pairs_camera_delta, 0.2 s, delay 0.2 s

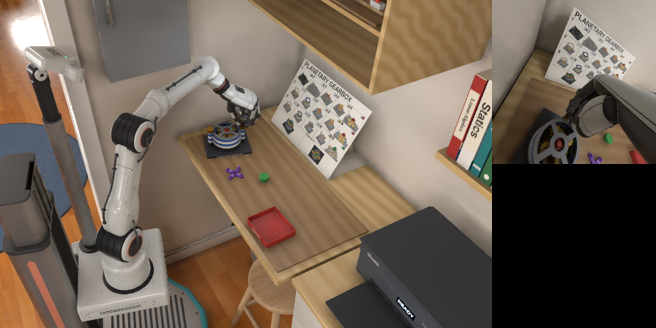R -13 -164 1882, 0 74 67, 99 -10 11, 1, tips 19 56 174, 33 77 176, 9 81 178, -14 60 81, -31 58 74. Base. Camera 1245, 1 -75 -67

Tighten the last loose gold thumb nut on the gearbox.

position x=+0 y=+0 z=-1 rotation rx=-0.1 ry=+0.0 rz=+0.0 grip=-1 thumb thumb_x=+4 thumb_y=+7 thumb_z=-3 index index_x=+0 index_y=-2 index_z=-1 middle middle_x=-1 middle_y=-7 middle_z=-4 ring ring_x=+0 ring_y=+0 ring_z=-1 little little_x=+0 little_y=+1 little_z=-2 | base forward=+0 left=+0 turn_left=+0.0
